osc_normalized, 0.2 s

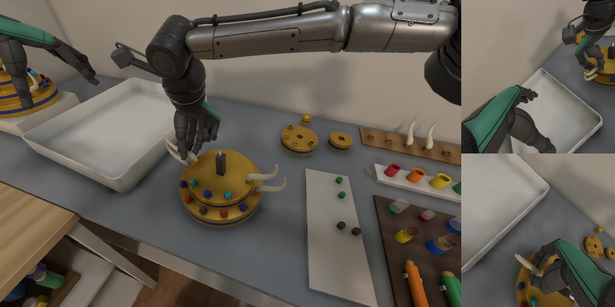R 504 70 104, -34 19 -92, 86 -34 -39, 20, tips 16 29 125, 24 64 125, 7 64 125, -10 40 65, -22 39 59. L 563 303 223, 0 0 -100, -79 61 0, 96, tips 15 12 123, 21 -106 124, 4 -106 125, -13 -107 122, -28 -104 102. Base. Head -3 31. Camera 201 -5 404, 70 -4 -72, -5 -100 1

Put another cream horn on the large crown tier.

[0.007, 0.020, 0.001, -0.107, -0.017, -0.089, 0.59, 0.000, 0.000, 0.000, 0.000, 0.000, 0.000, 0.000, 0.000, 0.000, 0.000, 0.000, 0.000, 0.000, 0.000, 0.000, 0.000, 0.000, 0.000, 0.000, 0.000, 0.000, -1.00, 0.000, 0.000, 0.000, 0.000, 0.000, 0.000, 0.000, 0.000, 0.000, 0.000, 0.000, 0.000, 0.000, 0.000, 0.000, 0.000, 0.000, 0.000, 0.000, 0.000]
